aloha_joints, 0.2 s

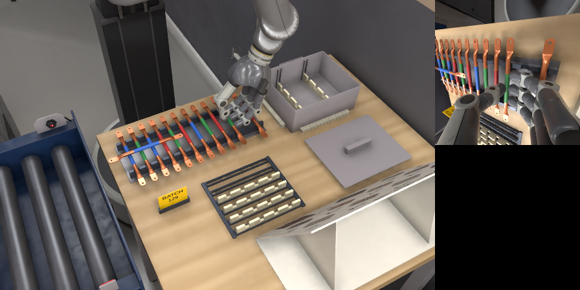R joints -12 47 13 114 -66 52 -35, 496 65 883, -1 -44 -90, 2 90 -44, 4, tips 0 -15 175, 30 12 178, 0 12 178, -30 12 178. Torso joints 863. Base. Camera 1222 -352 1714, -58 30 -75, 47 88 -1
[-0.202, 0.821, 0.229, 1.991, -1.144, 0.900, -0.607, 0.02, 0.000, -0.015, 0.175, 0.030, 0.012, 0.178, 0.000, 0.012, 0.178, -0.030, 0.012, 0.178, 0.863, 0.000, 0.000, 0.000]

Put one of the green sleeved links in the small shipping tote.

[-0.193, 0.781, 0.245, 1.997, -1.115, 0.938, -0.642, 0.00, 0.000, -0.001, 0.169, 0.030, 0.005, 0.175, 0.000, 0.004, 0.175, -0.030, 0.004, 0.175, 0.863, 0.000, 0.000, 0.000]
